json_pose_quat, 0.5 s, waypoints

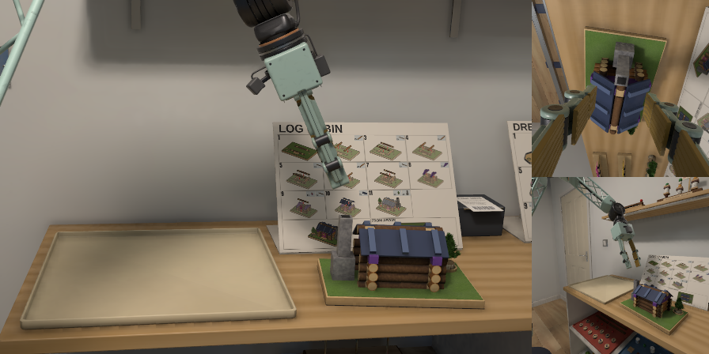R 533 -624 1053, -6 -42 -90, 99 -16 1, 67. Base. Camera -664 -278 1355, 95 -17 -25, -17 -98 3
{"arm": {"position": [0.533, -0.624, 1.053], "rotation": [0.145, 0.742, 0.634, -0.163], "gripper": 0.067}, "base": [0.000, 0.000, 0.000]}

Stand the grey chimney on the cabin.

{"arm": {"position": [0.533, -0.627, 1.068], "rotation": [0.142, 0.743, 0.634, -0.163], "gripper": 0.090}}
